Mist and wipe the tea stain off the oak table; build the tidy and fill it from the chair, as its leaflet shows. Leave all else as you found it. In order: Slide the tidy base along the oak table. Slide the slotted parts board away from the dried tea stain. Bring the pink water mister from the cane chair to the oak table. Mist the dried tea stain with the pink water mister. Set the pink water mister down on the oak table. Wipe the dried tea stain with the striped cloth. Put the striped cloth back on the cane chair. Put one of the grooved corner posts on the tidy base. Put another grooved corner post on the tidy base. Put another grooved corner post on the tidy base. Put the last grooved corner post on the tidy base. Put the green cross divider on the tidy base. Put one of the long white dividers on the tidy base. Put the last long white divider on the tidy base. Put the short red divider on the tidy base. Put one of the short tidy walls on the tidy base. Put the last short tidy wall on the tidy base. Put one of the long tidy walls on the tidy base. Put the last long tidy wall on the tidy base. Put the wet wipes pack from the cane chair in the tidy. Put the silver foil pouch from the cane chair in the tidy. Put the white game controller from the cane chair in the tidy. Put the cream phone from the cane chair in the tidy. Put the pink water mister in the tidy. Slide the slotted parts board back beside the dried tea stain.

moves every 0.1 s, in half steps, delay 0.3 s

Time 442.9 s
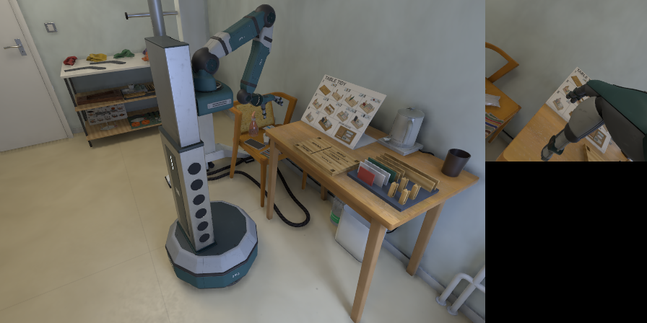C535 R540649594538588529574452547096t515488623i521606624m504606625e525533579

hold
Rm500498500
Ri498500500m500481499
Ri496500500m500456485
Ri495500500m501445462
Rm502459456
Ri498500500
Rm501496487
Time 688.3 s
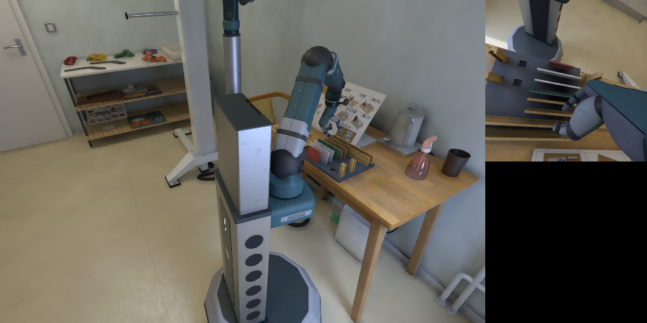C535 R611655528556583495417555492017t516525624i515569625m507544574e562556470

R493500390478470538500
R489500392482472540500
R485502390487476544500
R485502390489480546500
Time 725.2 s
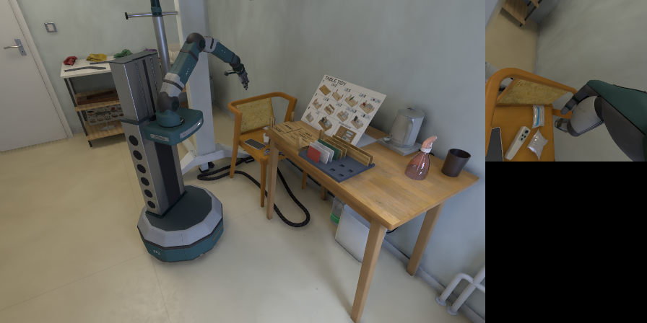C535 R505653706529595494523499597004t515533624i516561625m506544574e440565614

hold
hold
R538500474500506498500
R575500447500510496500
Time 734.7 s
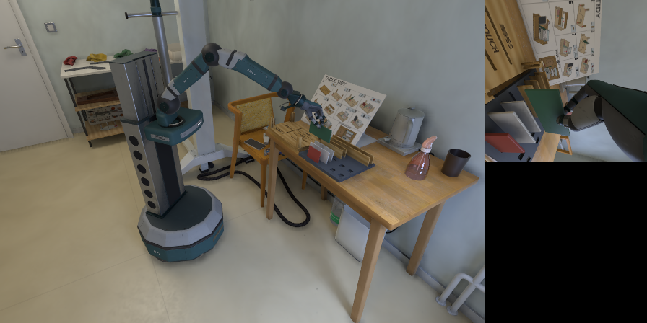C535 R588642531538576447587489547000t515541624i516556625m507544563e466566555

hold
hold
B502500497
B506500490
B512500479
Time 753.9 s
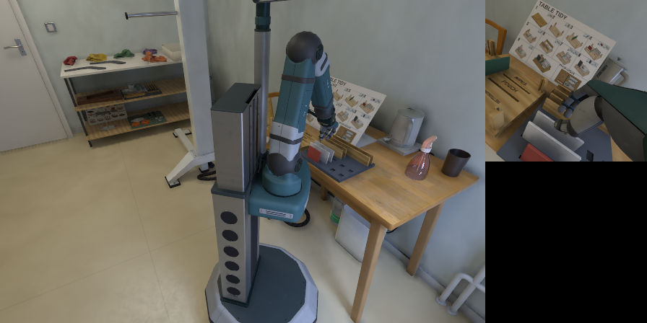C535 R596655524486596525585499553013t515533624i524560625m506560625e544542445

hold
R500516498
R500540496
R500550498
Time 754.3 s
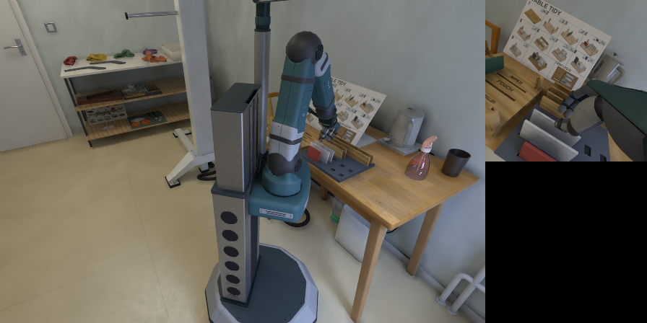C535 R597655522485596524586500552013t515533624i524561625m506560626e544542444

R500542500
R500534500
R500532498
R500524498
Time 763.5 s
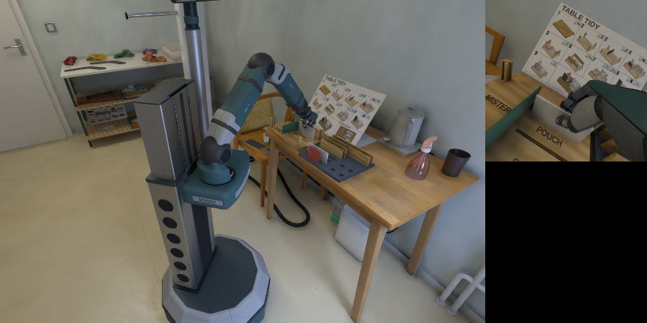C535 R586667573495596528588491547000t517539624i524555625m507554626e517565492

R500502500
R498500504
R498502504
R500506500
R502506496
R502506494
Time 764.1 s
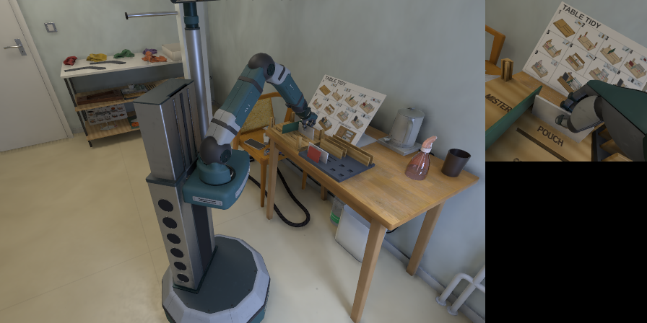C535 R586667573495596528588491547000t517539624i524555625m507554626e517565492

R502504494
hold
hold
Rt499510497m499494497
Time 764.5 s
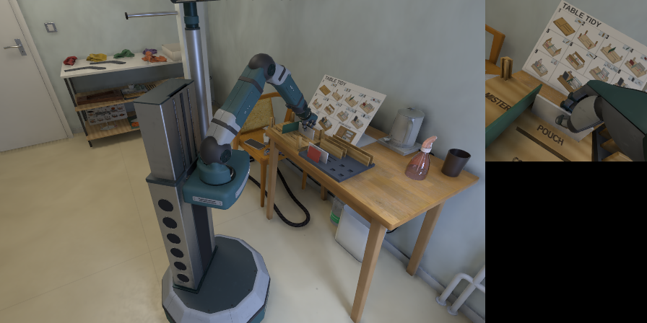C535 R586668572495596528588491547000t517539624i524555625m507554626e518566492

Rt499508498i499497499m499495498
R500504500t500503499i500499499m500498499
Rt500499500i500501500m500501500
Rt500497500i500503500m500503500
Rt500496500i500505500m500505500
hold
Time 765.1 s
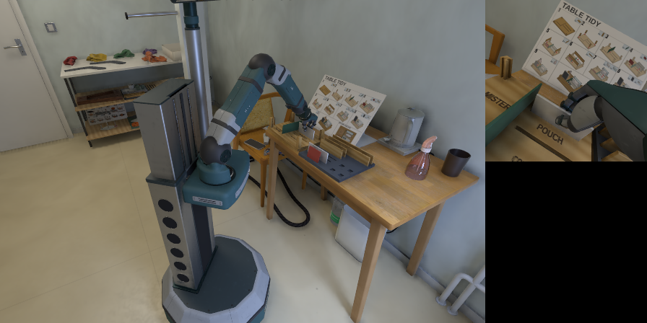C535 R586669572495596528588491547001t517538624i524555625m507554626e518566492

Ri500502500m500505500
R500500500t499499500m500502500
Rt499499500
Ri499501500m499500499
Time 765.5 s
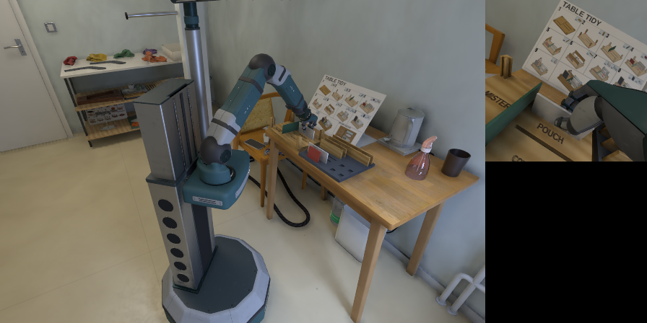C535 R586669572495596528588491547010t517535624i525560625m507559626e518566492

Rt499499500
R500496500
R500478500
R500458498
R500434492
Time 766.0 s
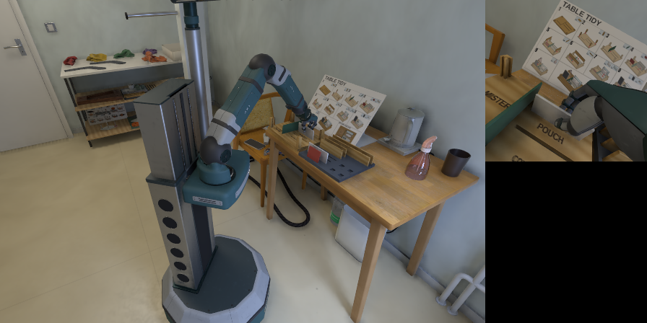C535 R586669572495596528588491547012t516533624i524561625m506561625e518566492

R502422484498500498500
R503442454492498498500
R503474422486498496500
R505496404484498496500
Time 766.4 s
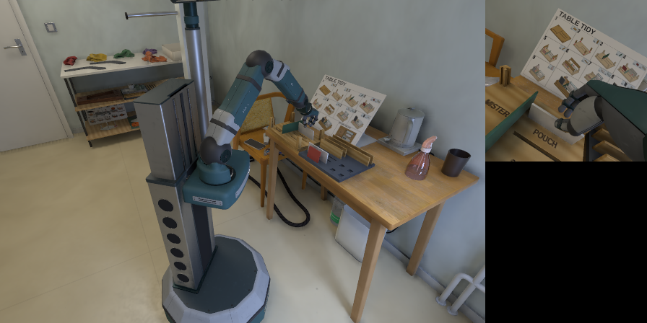C535 R586657571496596528588491547013t515533624i523561625m506561625e514560487

R505502400484496496500
R505504400484496496500
R507504400484498496500
R507504400484498498500
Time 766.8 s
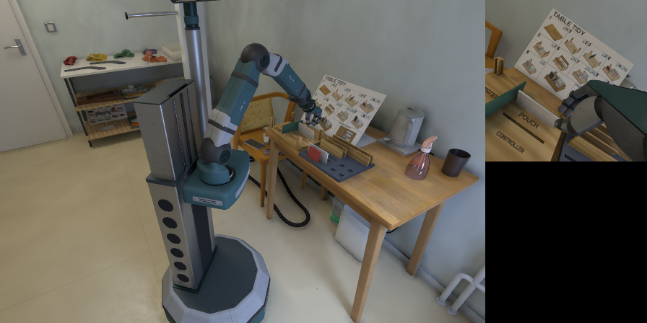C535 R587654552498598518587493549013t515533624i523561625m506561625e511554479

R507506398482498498500
R507506398482498498500
R507504404484500500500
R505502438
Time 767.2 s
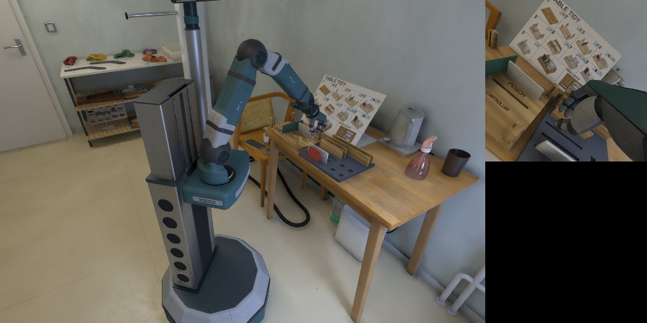C535 R588655534500600508586496551013t515533624i523561625m506561625e508551472

R504500474496500500500
hold
R502500498
hold
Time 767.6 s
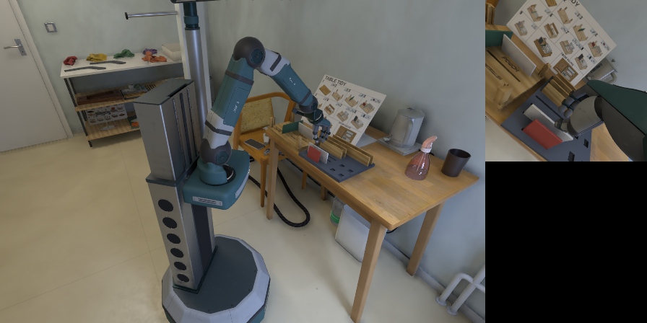C535 R589656519501600499586500551013t515533624i523561625m506561625e506548466

hold
R502522500
R500542500
R500546500
R500534500
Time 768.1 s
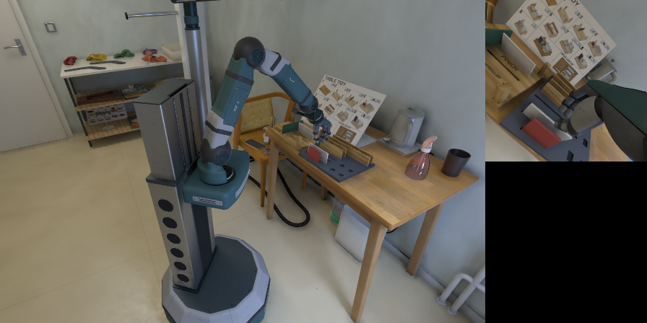C535 R589656518501600499586500551013t515533624i523561625m506561625e506548466

R500528500
R500526500
R500516500
hold
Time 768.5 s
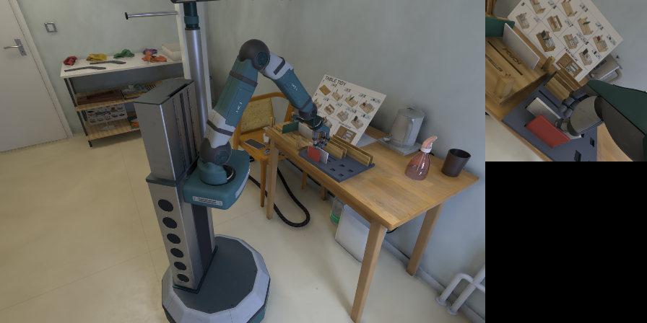C535 R589664518501600499586500551013t515533624i523561625m506561625e511551469

R500500500
hold
Rt500505500i500497500m500496500
hold
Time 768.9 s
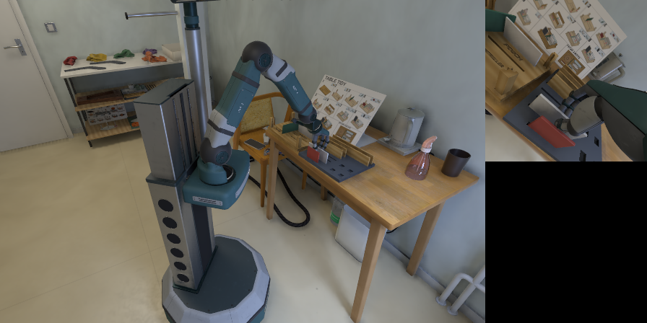C535 R589667518501600499586500551013t515533624i523561625m506561625e513552470

Rt500505500i500496500m500496500
Rt500505500i500496500m500496500
Rt500504500i500496500m500496500
Rt500499500i500496500m500501500
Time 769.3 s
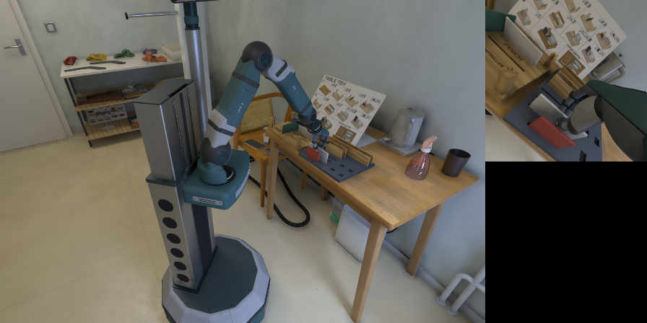C535 R589667518501600499586500551006t515537624i523558625m506558625e513552470

Rt500503498i500500499m500499499
Rt500508497i499499499m500497498
Rt501513496i499497499m500495498
Rt501511497i499496499
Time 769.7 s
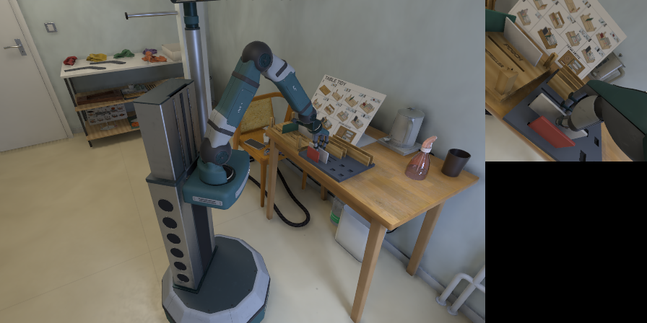C535 R589667518501600499586500551003t515538625i524555626m506556626e513552470

Ri499495498
Rt501509497
Rm499495498
hold
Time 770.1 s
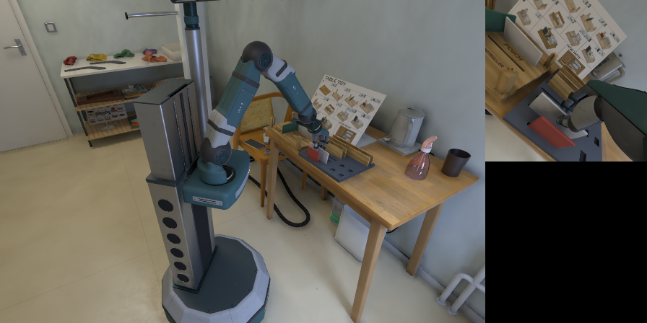C535 R589667518501600499586500551001t515540624i523556625m507556625e513552470

hold
R500488500
R500470500
R500442500
R500418500
R500402500
R498404498
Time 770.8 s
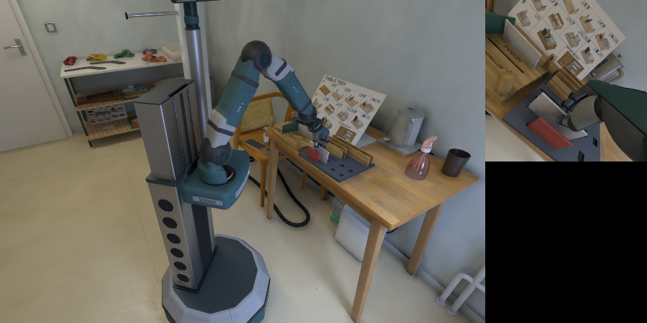C535 R589665518501600499586500551001t515540624i523556625m506556625e511551469

R500438498
hold
hold
hold
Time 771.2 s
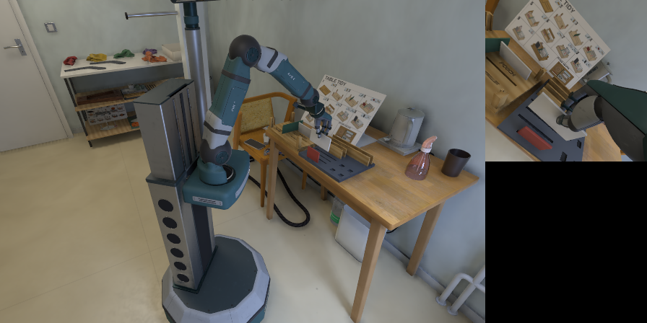C535 R589646518501600499586500551001t515540624i523556625m506556625e502546463

hold
B496500494
B490500484
B483500472
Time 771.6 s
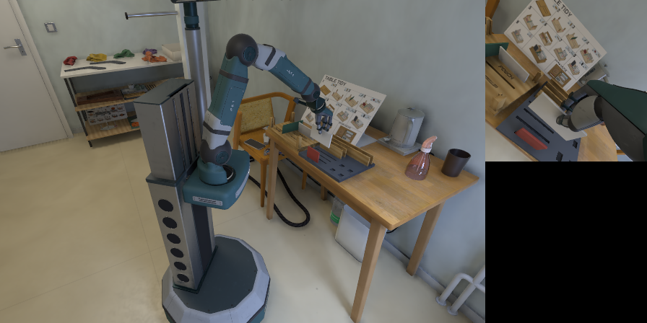C535 R589643518501600499586500551001t515540624i523556625m506556625e501546463

B477501460
B470501449
R500498498 B465502441
R498498498500502500500 B460502433
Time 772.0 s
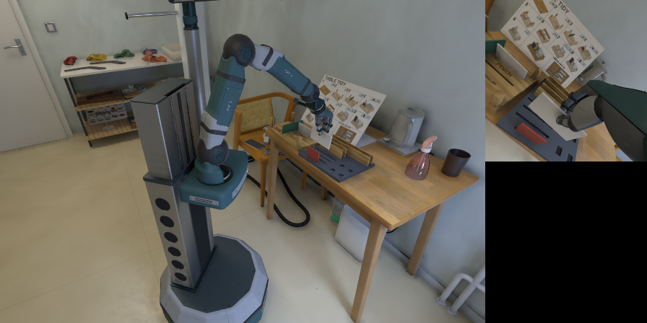C535 R588644514501600499588500548001t515540624i523556625m506556625e497546462

B456503426
B453503422
B452504419
B452504419
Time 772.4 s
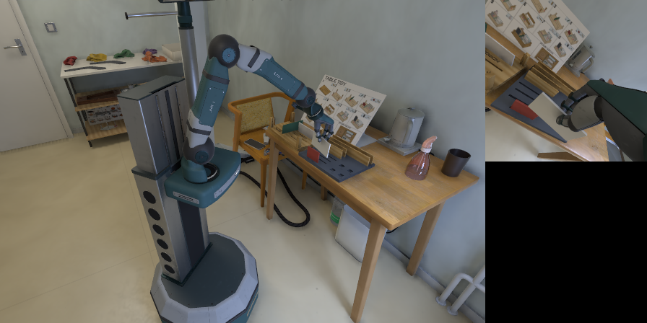C535 R584643497500600499595500532001t515540624i523556625m506556625e485546461

R502500498 B452504420
B453503424
B456503427
B459503432
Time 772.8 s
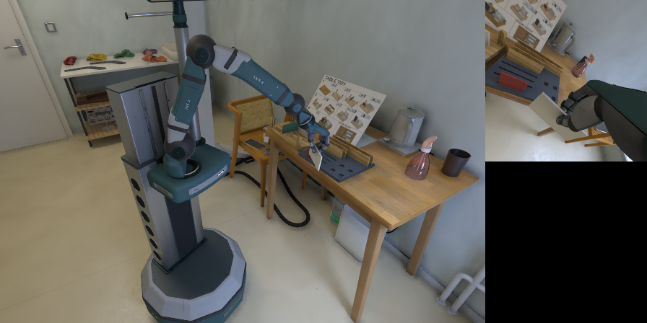C535 R572643474500600499600500509001t515540624i523556625m506556625e468545462

B464502440
B470502450
R500500502 B476502460
B482501471
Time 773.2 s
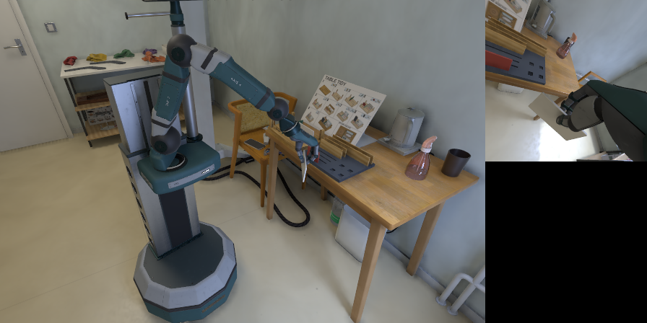C535 R557643456500600499599500487001t515540624i523556625m506556625e453546467

B489501484
R502500502
hold
hold
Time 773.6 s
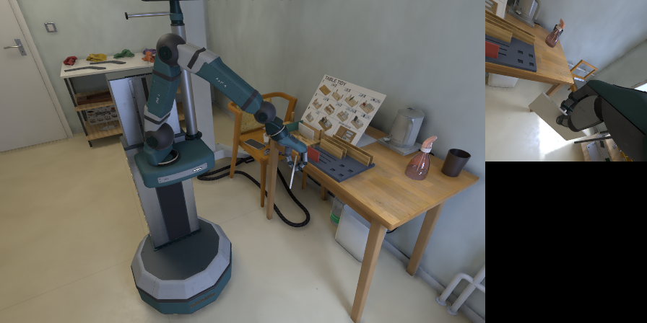C535 R546643449500600499597500475001t515540624i523556625m506556625e445546472

hold
R524500538500492500500t500508497m500494497 B500500500
R549500573500482500500
R561500593498478500500
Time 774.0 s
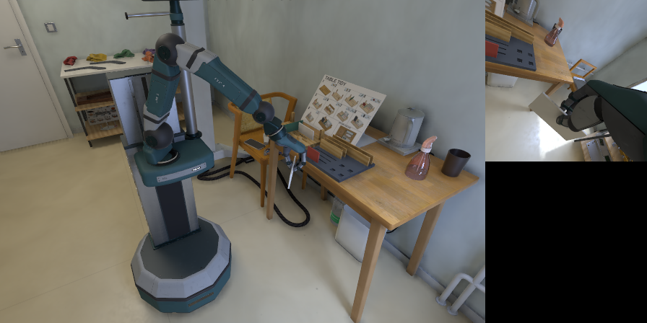C535 R546643448500600499597500474001t515540624i523556625m506556625e444546473

R559500593500478498500
R557498595500480498500
R555500601500480498500
R551500603500480498500
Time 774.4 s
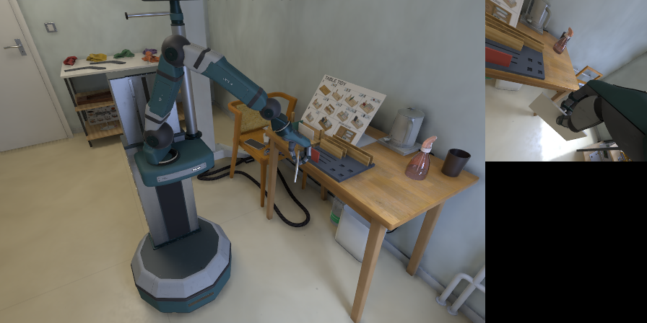C535 R555643462500600499599500486001t515540624i523556625m506555625e451548475

R545498605500480496500
R541498608500480496500
R535500610500480498500
R531500610500480498500
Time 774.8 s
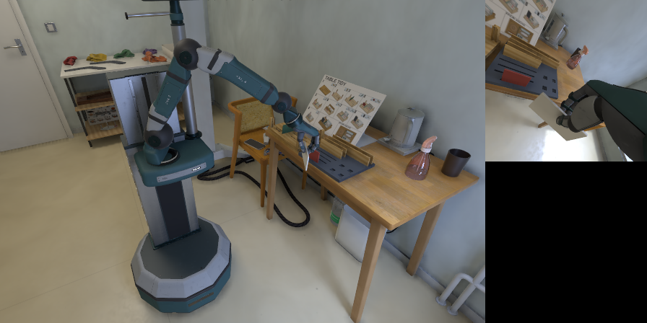C535 R565644480500600499600500499001t515540624i523556625m506555625e457551479

R527500610500480498500
R523498612500482498500
R519500612502482498500
R513500612502482498500
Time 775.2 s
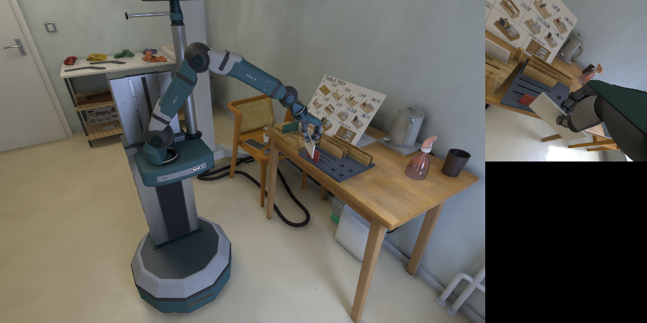C535 R573644501502600498599498514001t515540624i523556625m506555625e464555486

R509502612500482498500
R505502612500482498500
R501504612500482498500
R497504612502482498500
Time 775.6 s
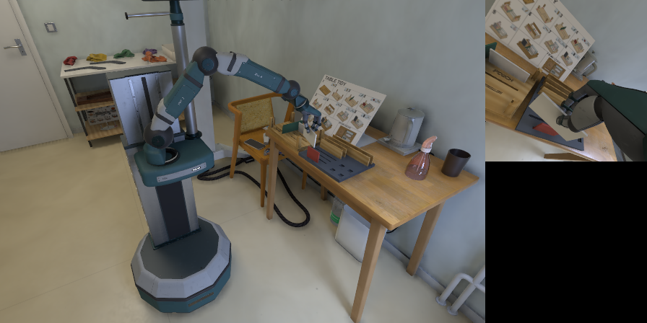C535 R577644524503600499596498527001t515540624i523556625m506555625e469560493

R495504612502484498500
R495504612502484498500
R495504606500484498500
R497504568
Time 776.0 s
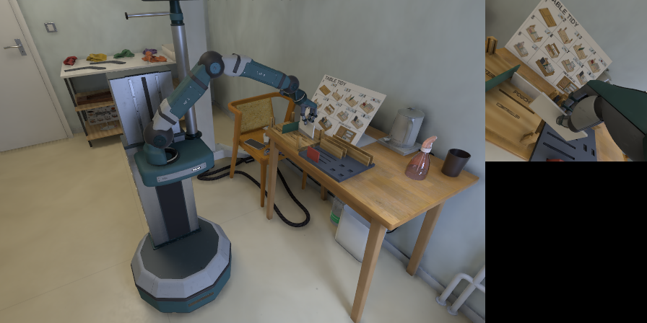C535 R578644547504600499592497539001t515540624i523556625m506555625e473565502

hold
R498498504
hold
R498504504500500500500
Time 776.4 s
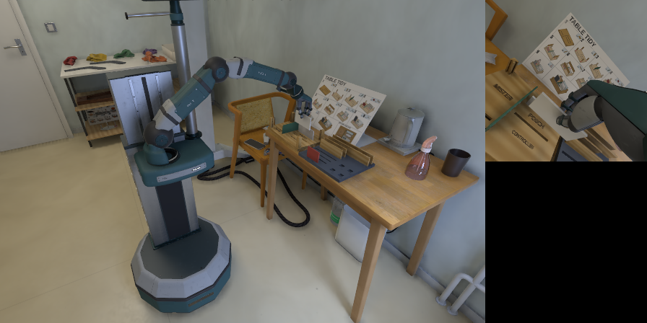C535 R578645566505600499587496549001t515540624i523556625m506555625e475572510

R494524506498498500500
R492544510498496502500
R494560508
R496564502
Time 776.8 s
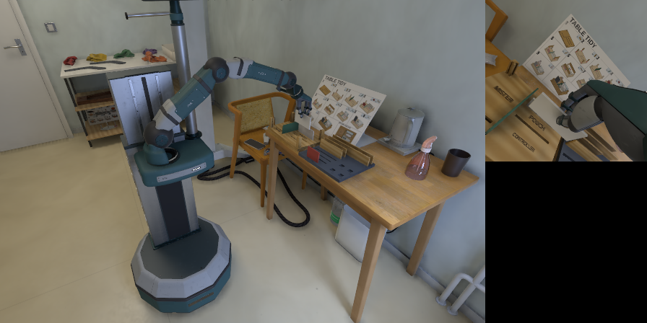C535 R577646567505600500587496548001t515540624i523556625m506555625e475572511

R498554500
R500538500
R500522498
hold
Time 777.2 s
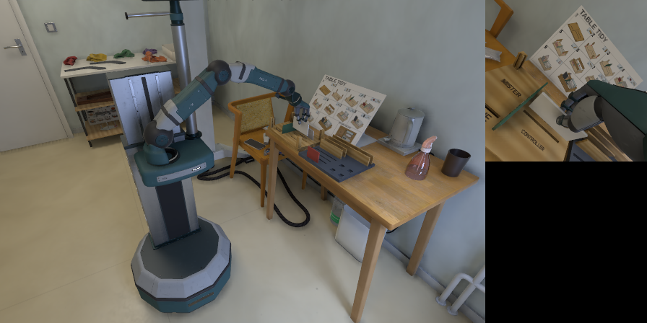C535 R576657568504600499587498550001t515540624i523556625m506555625e477576512

hold
hold
R500502500
R500504500
